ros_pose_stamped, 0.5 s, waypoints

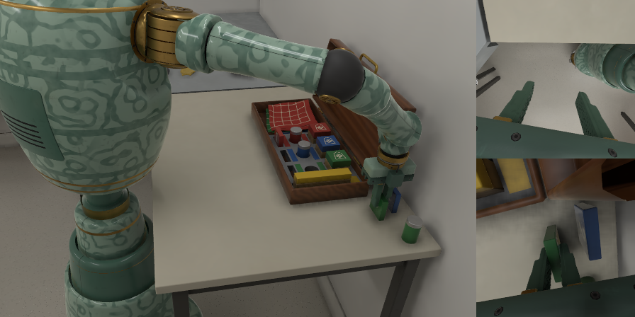R 340 -627 843, 0 1 -100, 69 -72 -1, 13. L 334 227 1003, 1 0 -100, -85 -53 -1, 60. Base. Camera -564 -796 1537, 69 45 -56, 56 -83 1
right_pose: {position: {x: 0.3401, y: -0.6271, z: 0.8431}, orientation: {x: -0.928, y: -0.372, z: -0.004, w: 0.006}}
right_gripper: {position: 0.0135}
left_pose: {position: {x: 0.3343, y: 0.2272, z: 1.0029}, orientation: {x: -0.874, y: 0.486, z: -0.003, w: 0.003}}
left_gripper: {position: 0.0598}
base: {forward: 0.0000, left: 0.0000, turn_left: 0.000}

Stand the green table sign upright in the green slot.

right_pose: {position: {x: 0.3383, y: -0.6251, z: 0.8714}, orientation: {x: -0.928, y: -0.371, z: -0.004, w: 0.006}}
right_gripper: {position: 0.0003}
left_pose: {position: {x: 0.3344, y: 0.2273, z: 1.0030}, orientation: {x: -0.874, y: 0.486, z: -0.006, w: 0.001}}
base: {forward: 0.0000, left: -0.0002, turn_left: 0.001}
